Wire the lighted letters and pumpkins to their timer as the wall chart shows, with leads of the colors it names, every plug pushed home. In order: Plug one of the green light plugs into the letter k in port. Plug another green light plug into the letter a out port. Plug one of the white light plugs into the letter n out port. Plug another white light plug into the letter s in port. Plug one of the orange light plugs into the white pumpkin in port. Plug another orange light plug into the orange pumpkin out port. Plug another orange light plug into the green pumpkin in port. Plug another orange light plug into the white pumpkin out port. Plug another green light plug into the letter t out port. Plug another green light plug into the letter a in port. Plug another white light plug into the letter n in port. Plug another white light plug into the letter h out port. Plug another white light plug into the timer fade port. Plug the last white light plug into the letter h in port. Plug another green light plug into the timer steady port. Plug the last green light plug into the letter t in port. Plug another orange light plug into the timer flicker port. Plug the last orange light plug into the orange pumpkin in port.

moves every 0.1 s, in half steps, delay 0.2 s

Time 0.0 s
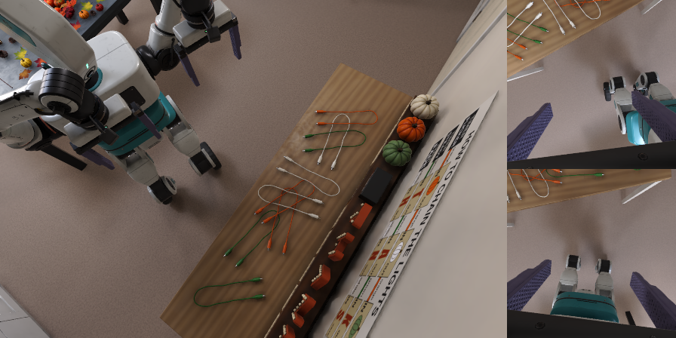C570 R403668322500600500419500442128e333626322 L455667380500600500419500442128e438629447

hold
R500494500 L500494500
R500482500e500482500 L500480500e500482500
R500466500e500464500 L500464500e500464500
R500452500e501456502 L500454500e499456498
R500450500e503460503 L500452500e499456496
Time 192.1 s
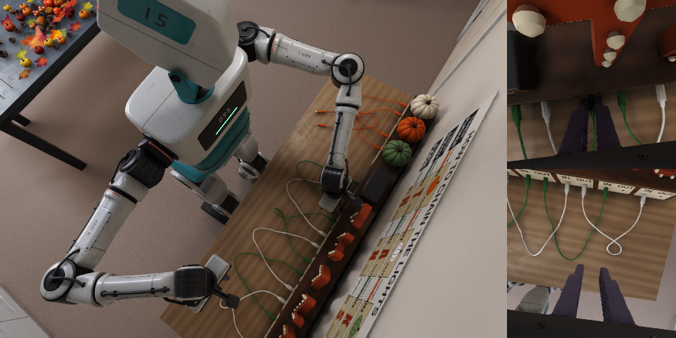C570 R453724241505600497443500418026e375668242 L549772303522596485443500418011e545678382

hold
hold
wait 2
L495482504
L492464509500502500500
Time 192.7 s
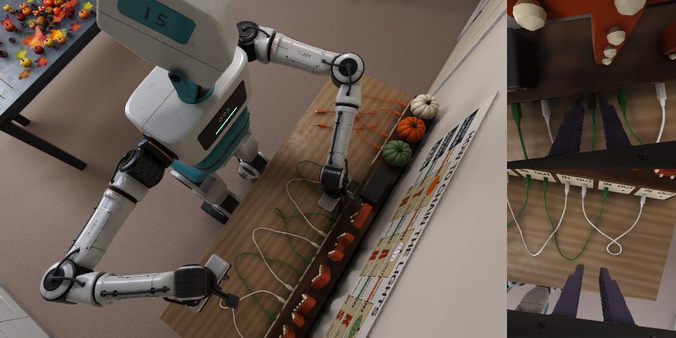C570 R453724241505600497443500418026e375668242 L549772303521597485443500418025e545678382

L489452525500514500500
L488452544501528502500
L491464568501546502500e521464588
L493480587500560500500
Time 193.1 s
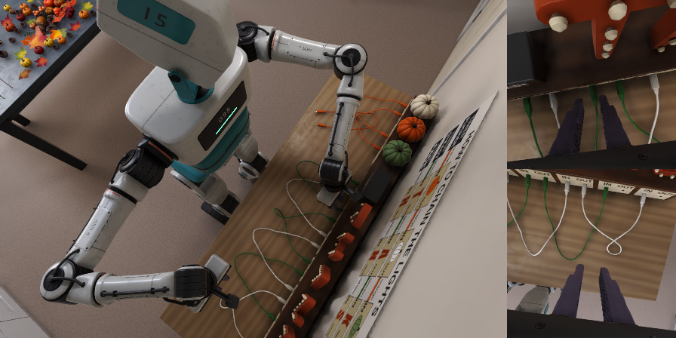C570 R453724241505600497443501418026e375668242 L546763309519597483434500424025e548672390

L491488594500568500500
L492492596501570502500
L494494595501570502500
L494498595502570499500e486500608
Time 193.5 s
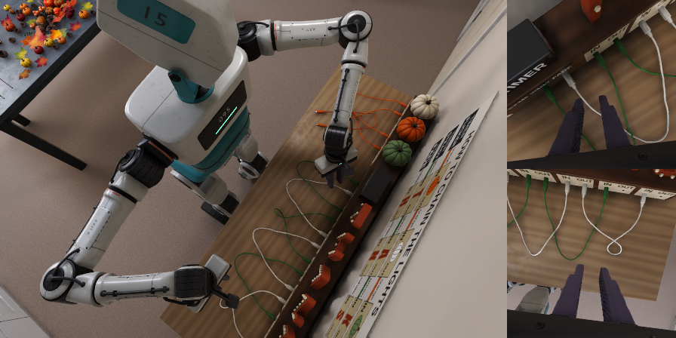C570 R453724241505600497443501418026e375668242 L545759326511596476409500458025e551669408

L492500596502570499500e479500600
L492500596502570499500e473508594
L492500596500570500500e467510589
L495500597501570502500
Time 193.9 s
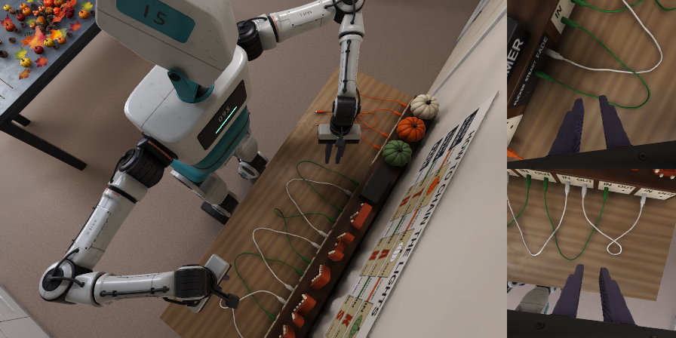C570 R453724241505600497443501418026e375667242 L544759350496596474401500517025e547670439

L495500597502570499500
L494502595502570499500
L494506595502570499500
L495508597502572499500
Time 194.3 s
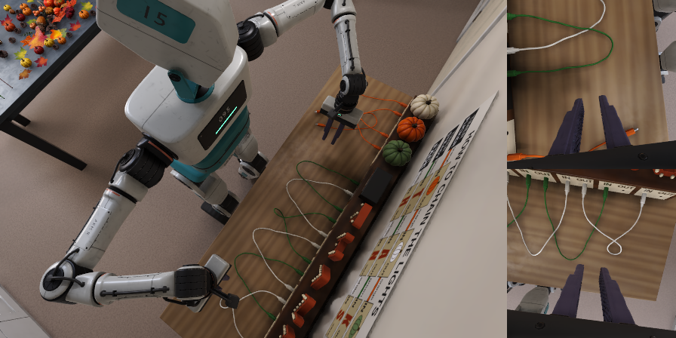C570 R453724241505600497443501418026e375668242 L543758368484596479419500559025e541672452

L494512595500572500500
L494516595500570500500
L493520591502566499500
L495522584502562499500
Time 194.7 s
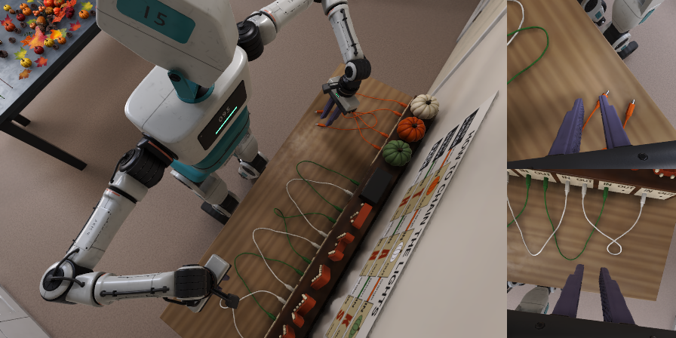C570 R453724241505600497443501418026e375668242 L541761392475596491466501594025e531676465

L496518563502548499500
L497512541502530499500
L500506519500514500500
hold
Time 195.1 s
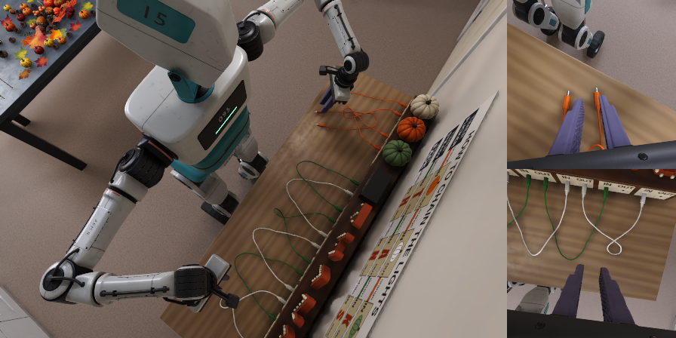C570 R453724241505600497443500418026e375668242 L541765406474596500502500600025e526678470

L500500500
hold
L499502498
L500512500502500499500
L500526500
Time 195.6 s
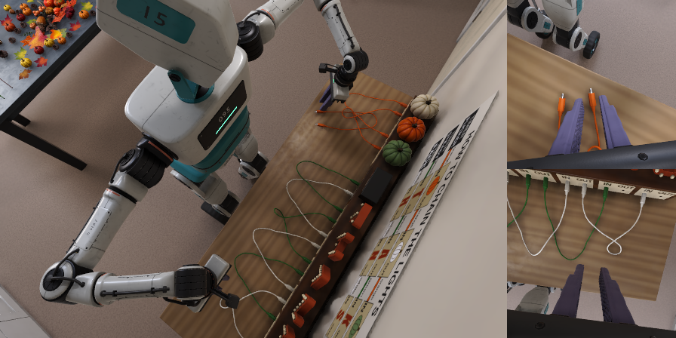C570 R453724241505600497443500418026e375668242 L541765407474596501503500600025e526678470

L500542500
L500552500499498498500e515500489
L500546500
L500530500
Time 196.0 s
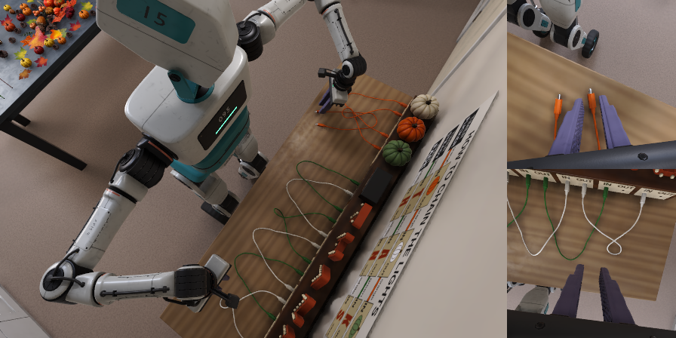C570 R453724241505600497443500418026e375668242 L541772407474596502503499600025e528678468

L500514500
L500504500
hold
hold
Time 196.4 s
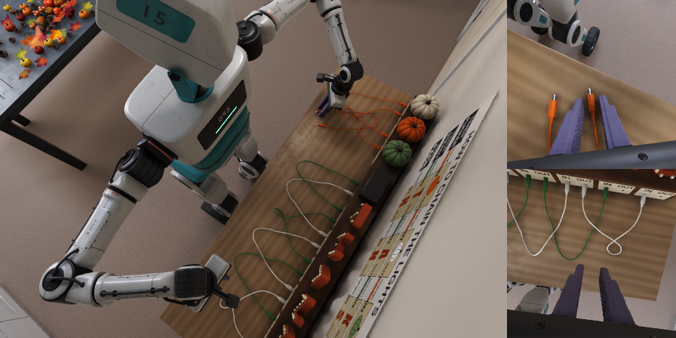C570 R453724241505600497443500418026e375667242 L540778407474597501503500600025e530678467

L500500500500500500475
hold
hold
hold
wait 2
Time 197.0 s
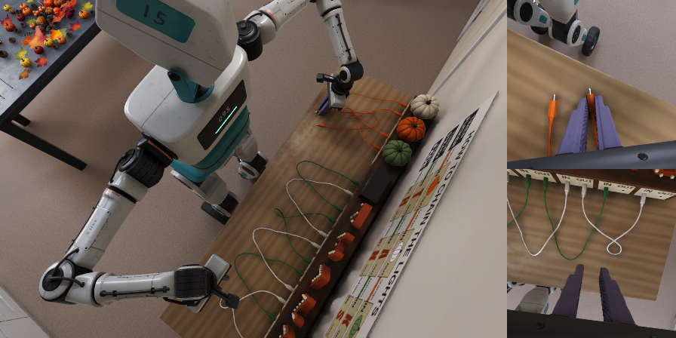C570 R453724241505600497443500418026e375667242 L540778407474597501503500600012e529678467

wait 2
L500482500
L501462496500496500500
L503450484500480500500
L509446470500462500500
L512448456501446502500
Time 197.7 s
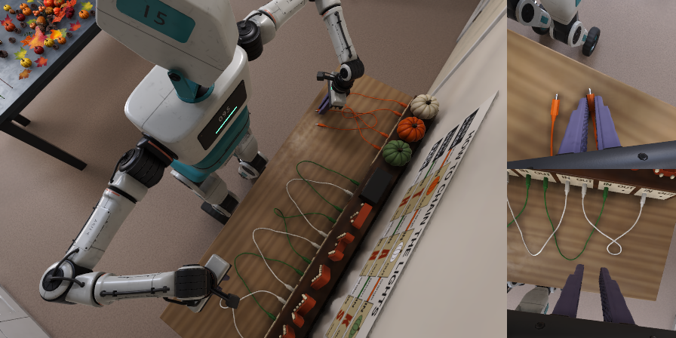C570 R453724241505600497443500418026e375667242 L541772406475597500499500600011e528678468

L516456446501434502500
L517468444500428500500
L516476442499426498500
L518484441500426500500
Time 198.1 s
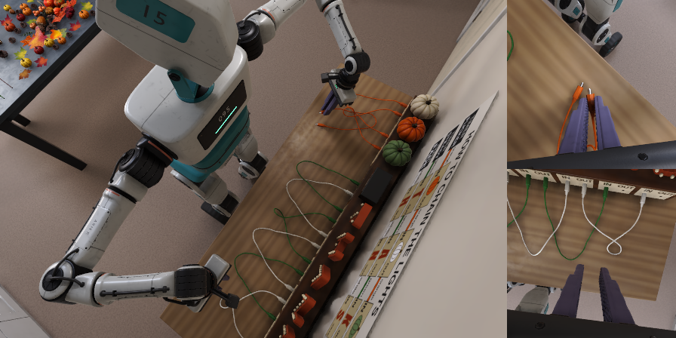C570 R453724241505600497443500418026e375667242 L543763397476597491463499593011e528677468

L518492441500426500500
Re500502500 L519496443498426501500e516490484
L517498444497426499500
L516498442499424498500
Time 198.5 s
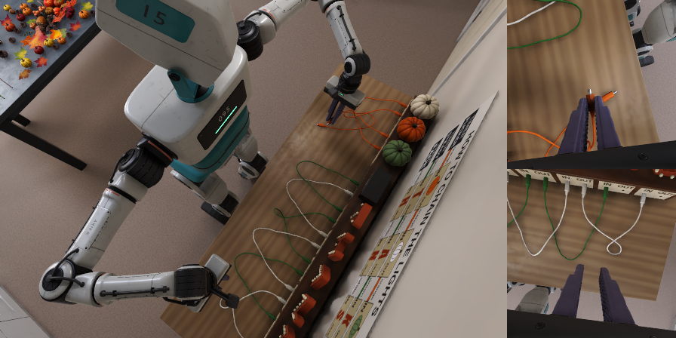C570 R453724241505600497443500418026e375667242 L547759383486597479415499553011e531675465

L516502442500424500500
L516502442500426500500
L516502442498426501500e536486445
L516502442498426501500e537486441
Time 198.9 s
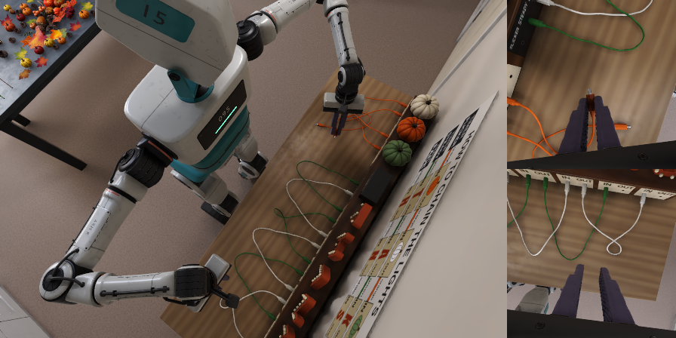C570 R453724241505600497443500418026e375667242 L551759370500597475400500499011e538674457

L519504443500424500500
L521510442500424500500
L523518442499430498500
L532536445499444498500
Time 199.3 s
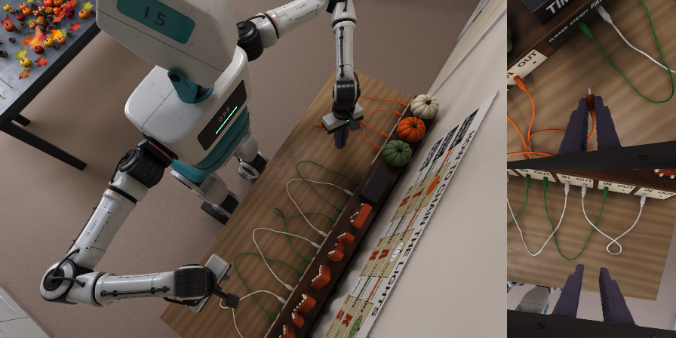C570 R453724241505600497443500418026e375668242 L554760357514597479416501446011e546672440

L540550449497458499500
L536548463498478501500
L526534478e505512471
L514516491e502502487
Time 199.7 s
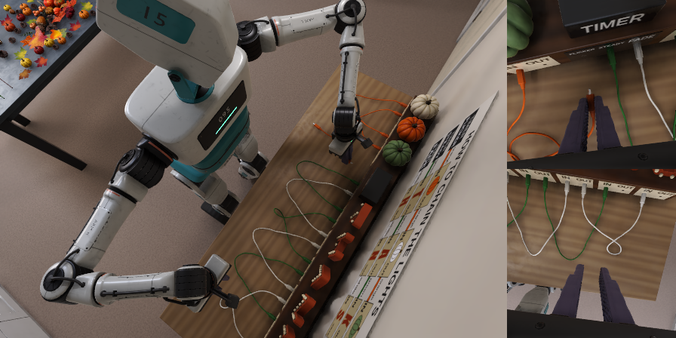C570 R453724241505600497443500418026e375668242 L561769345521597486442501418011e551677424

L504506501
hold
L500500500500498500500
hold
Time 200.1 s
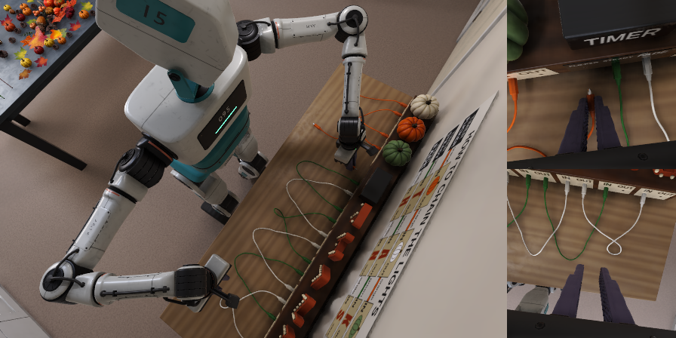C570 R453724241505600497443500418026e375668242 L564772344521597486443501418011e551677422

hold
L514500491
L526500483498502501500
L532500481
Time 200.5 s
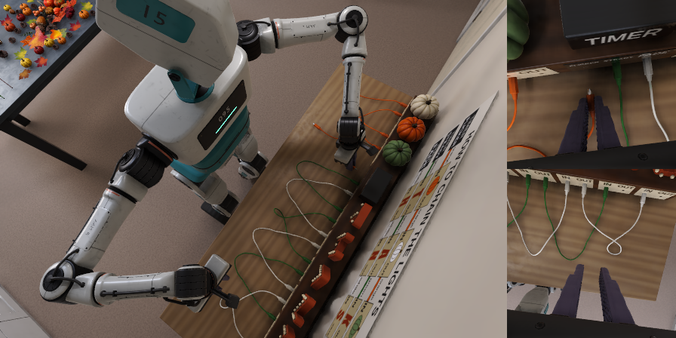C570 R453724241505600497443500418026e375668242 L564772344521597486443501418011e551677422

L532500481
L526500483
L520500485
L514498491499500498500
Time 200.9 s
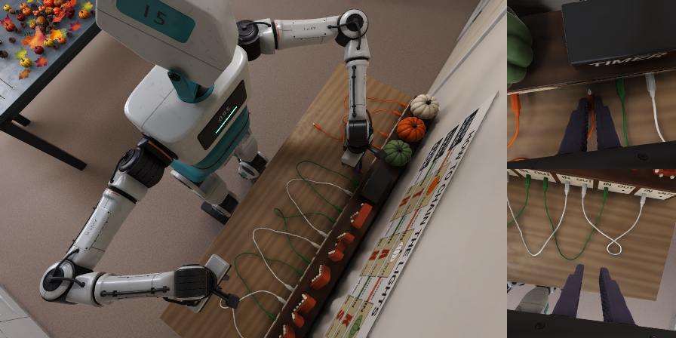C570 R453724241505600497443500418026e375668242 L571772339521597485443500418011e551678418

hold
hold
hold
L517496488500500500500
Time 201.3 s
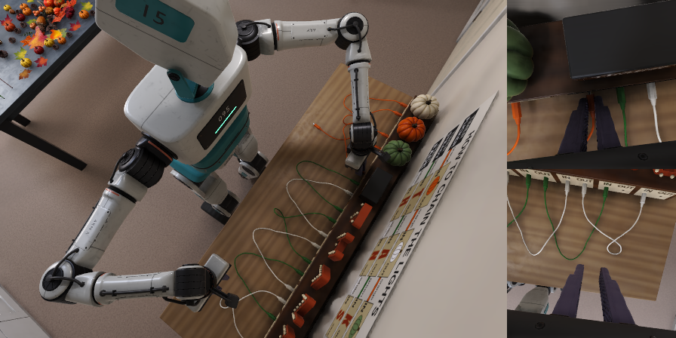C570 R453724241505600497443500418026e375668242 L572772338520597486443500418011e551679417

L524494483501500502500
L524496483
L517496488495500491500
L519498487491500486500
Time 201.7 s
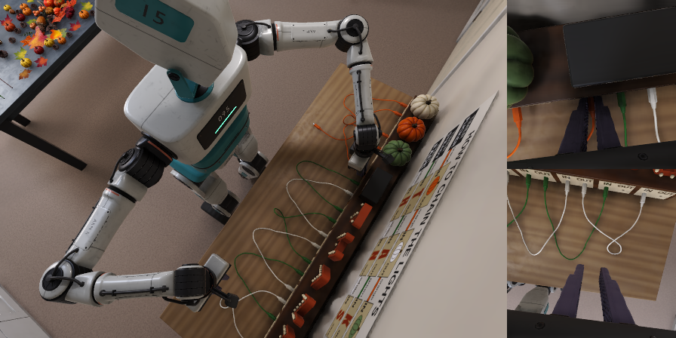C570 R453724241505600497443500418026e375668242 L573772337517598488443500418011e551679414

L519500487489500487500
L519500487490500489500
L518502490492500490500e500494506
L509500495497500497500
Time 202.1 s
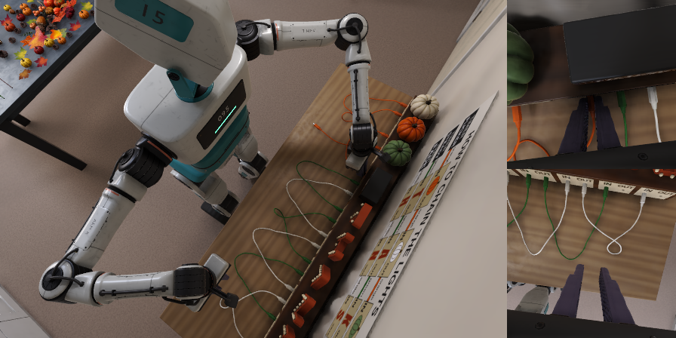C570 R453723241505600497443500418026e375668242 L573772337523596484443500418011e551679417

L498498501502500506500
L496498501
hold
L498500501500500500500
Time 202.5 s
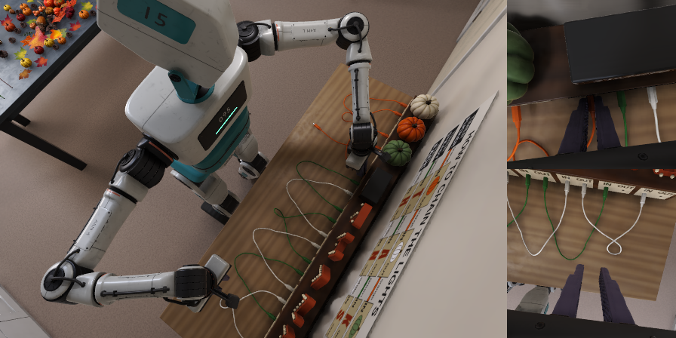C570 R453724241505600497443500418026e375668242 L573772337521597485443500418011e551678417

hold
hold
L496500501501500502514
hold
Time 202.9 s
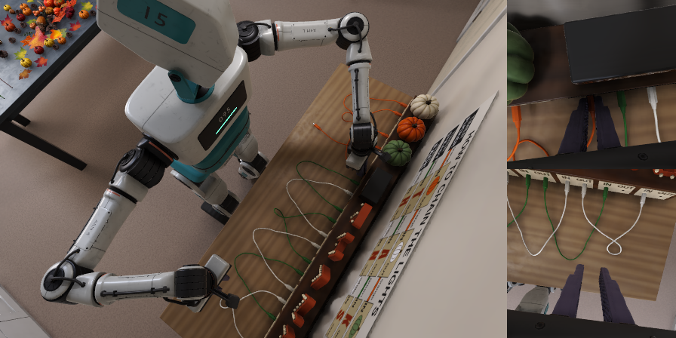C570 R453724241505600497443500418026e375668242 L573772337522596485443500418011e551678417

hold
hold
hold
hold
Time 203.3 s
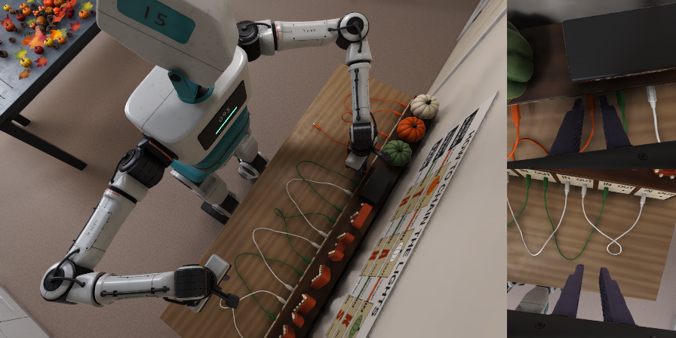C570 R453724241505600497443500418026e375668242 L573772337521597485443500418025e551678417

L497482503
L492464507500504500500
L486452513500516500500
L480452523502530499500
L477466531500550500500
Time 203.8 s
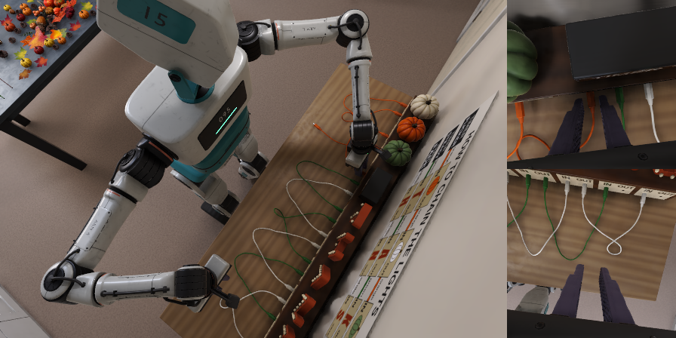C570 R453724241505600497443500418026e375668242 L571767339520597484441499420025e551675421

L474482536500566500500e488488557
L474490536500572500500
L474492536500574500500
L473494539500576500500
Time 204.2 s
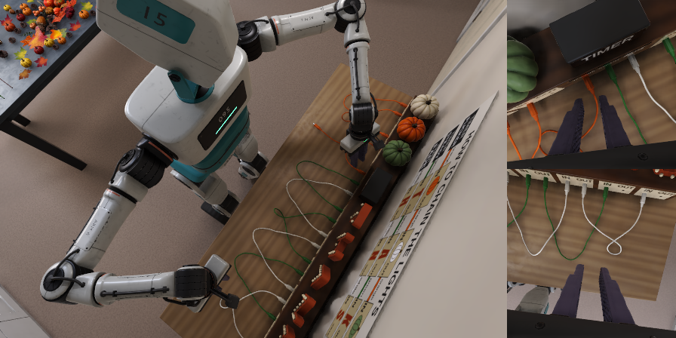C570 R453723241505600497443501418026e375667242 L566760346513597478414500450025e548672433

L473496539502576499500
L473498539502576499500
L475498538501576502500
L473500539501574502500e491500518
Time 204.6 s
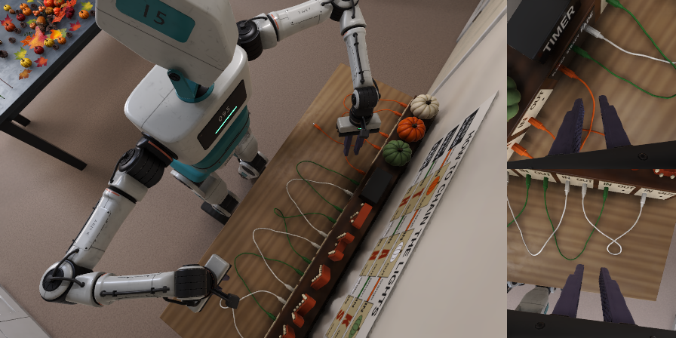C570 R453724241505600497443500418026e375667242 L560759354499597474400500505025e545674443

L473500539500574500500e492496515
L473500539500576500500
L475500538502576499500
L475500538502576499500
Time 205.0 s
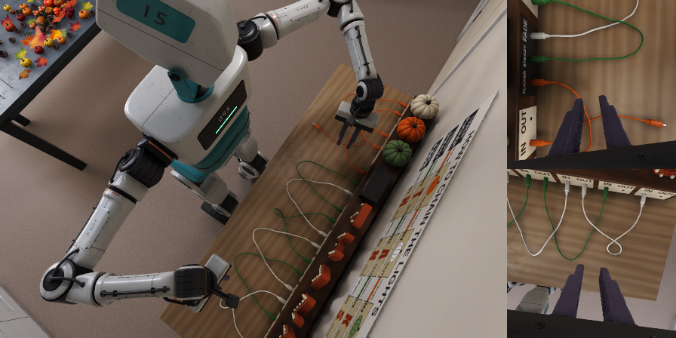C570 R453724241505600497443500418026e375668242 L555759363485597479418500558025e543674447

L473500539500576500500
L473502539500576500500e499496503
L473504539500576500500e501494497
L472506537500574500500
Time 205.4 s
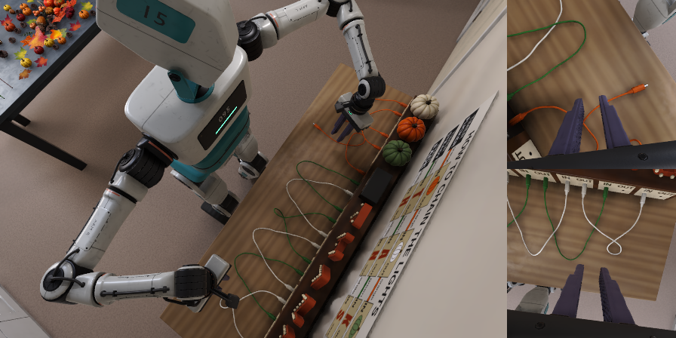C570 R453724241505600497443500418026e375668242 L549759371476597491463500593025e543675447

L473510539500574500500
L473514539500576500500
L475516538502574499500
L474518536502572499500e502498493
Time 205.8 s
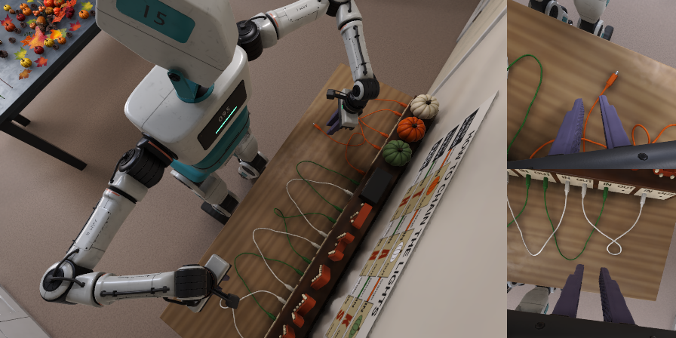C570 R453724241505600497443500418026e375668242 L544760379475597503512500599025e543675447

L475520534501566502500
L483514525501548502500
L489510516500530500500
L496504508500516500500
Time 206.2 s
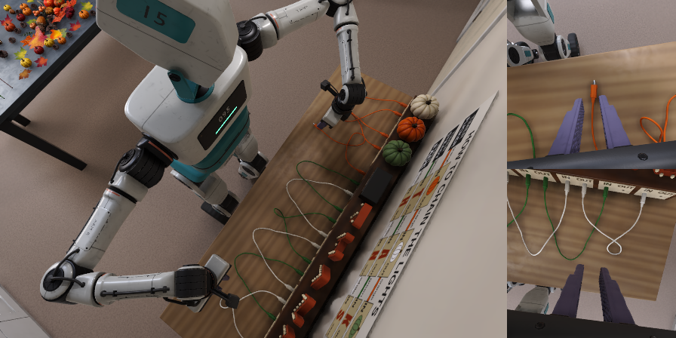C570 R453724241505600497443500418026e375668242 L538764387480597516562500578025e543675447

L499502503
hold
hold
L500512500
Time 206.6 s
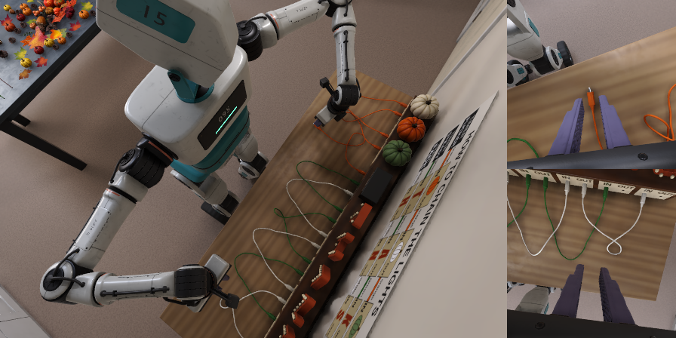C570 R453724241505600497443500418026e375668242 L537765389482597519573500568025e543676447

L498526501
L496542501
L498550501
L497544499
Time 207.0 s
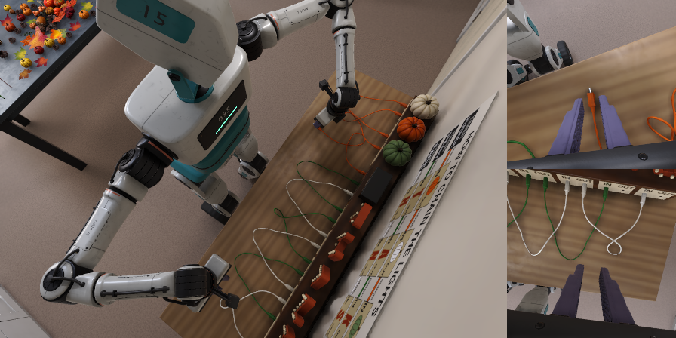C570 R453724241505600497443500418026e375668242 L537771389482596519573500569025e544678446

L500532500
L500516500
L500504500
hold
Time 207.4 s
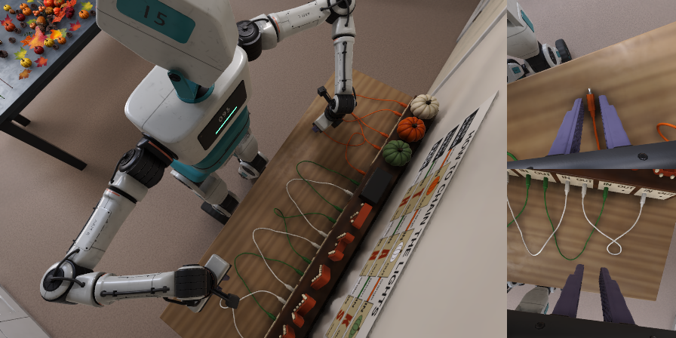C570 R453724241505600497443500418026e375668242 L536778389482596519573500569025e545680444

hold
L500500500500500500474
hold
hold
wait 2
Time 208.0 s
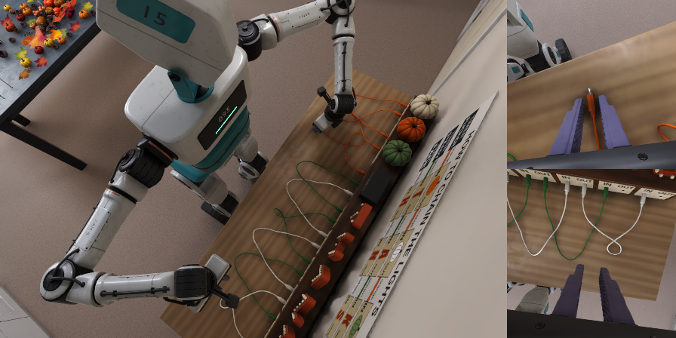C570 R453724241505600497443500418026e375668242 L536778389482597519573500569014e545681444

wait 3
L500482500
L502464499500496500500
L511454501500480500500
L520452504500464500500e488480527
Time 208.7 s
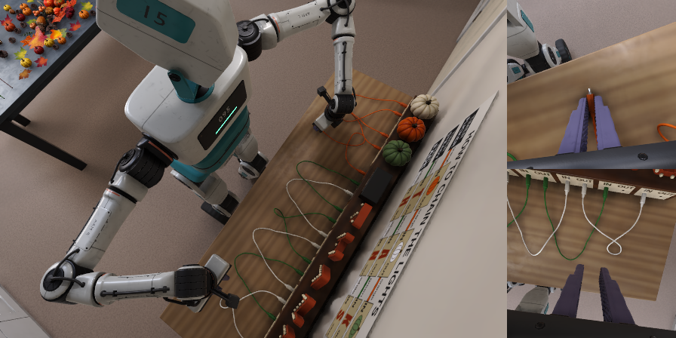C570 R453724241505600497443500418026e375668242 L536775389482597519573500569011e544679446

L529456505500446500500e484484533
L535462505500434500500e479490532
L540468506500430500500e480492530
L540472506500428500500e480494530
